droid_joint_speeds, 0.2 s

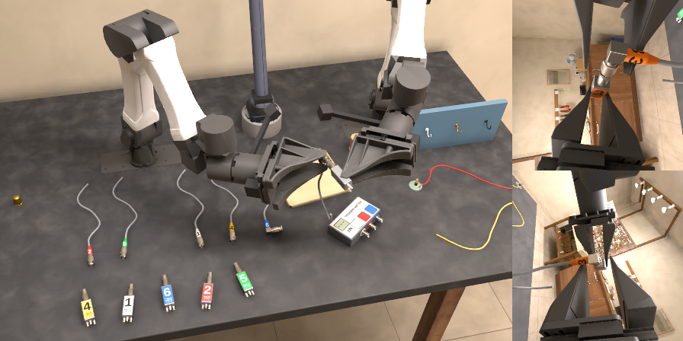R joints 30 8 137 -64 60 103, 384 25 241, 50 86 13, 6 -19 98, 36. L joints 21 -10 129 -17 74 79, 435 57 243, 77 -61 -20, -7 23 -97, 19. Camera 1065 -229 939, -69 14 -71, 20 98 0

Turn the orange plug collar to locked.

[0.00, -0.01, 0.05, -0.04, -0.05, 0.01, 0.52, 0.00, 0.00, 0.00, 0.00, 0.00, 0.00, 0.88]
